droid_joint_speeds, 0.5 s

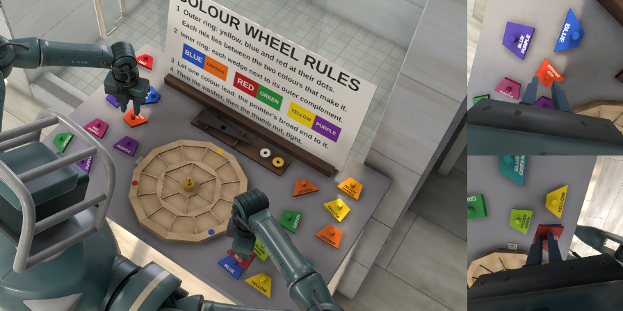R joints 100 65 -103 129 -88 86 -47, 343 -246 73, -3 -1 -100, -94 -34 3, 12. L joints 108 39 -124 85 -74 71 -122, 524 252 50, 0 1 -100, 33 -94 -1, 27. Torso joints 353. Base. Camera -205 -528 1401, 47 29 -83, 56 -83 4

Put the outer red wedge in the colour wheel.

[-0.06, -0.99, 0.10, -0.32, 0.13, -0.13, 1.35, 0.93, 0.00, 0.00, 0.00, 0.00, 0.00, 0.01, 0.00, 0.75, -0.003, 0.000, 0.000, 0.000]
